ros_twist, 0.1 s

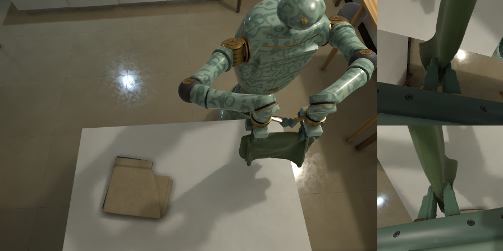R 482 -279 323, 9 -2 -100, 97 -22 9, 13. L 525 -102 324, 9 -2 -100, -97 21 -9, 9. Base. Camera 823 -590 1246, -44 7 -89, 24 97 -4

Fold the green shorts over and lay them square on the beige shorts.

right_twist: {linear: {x: 0.000, y: 0.000, z: 0.000}, angular: {x: 0.00, y: 0.00, z: 0.00}}
right_gripper: {position: 0.007}
left_twist: {linear: {x: 0.000, y: 0.000, z: 0.000}, angular: {x: 0.00, y: 0.00, z: 0.00}}
left_gripper: {position: 0.005}
cmd_vel: {linear: {x: 0.000, y: -0.005}, angular: {z: 0.00}}
